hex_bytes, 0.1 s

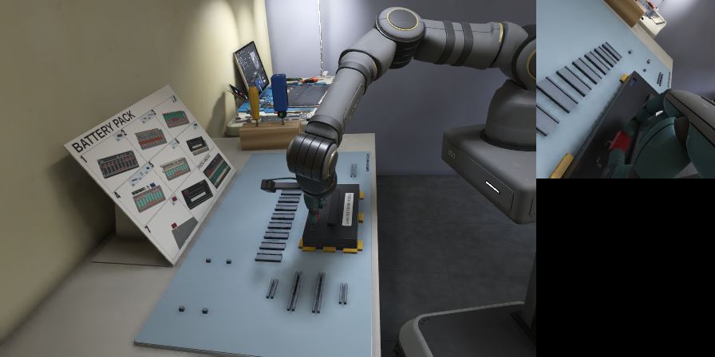R 44 429 661, -5 100 4, 27 -3 96, 11, tips 15 23 91, 14 55 92, 5 38 53. Base. Camera 481, -5 45 89, 99 12 0

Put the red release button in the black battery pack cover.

8007F18007F980F7EEFFF800800800800800800800800800800800800
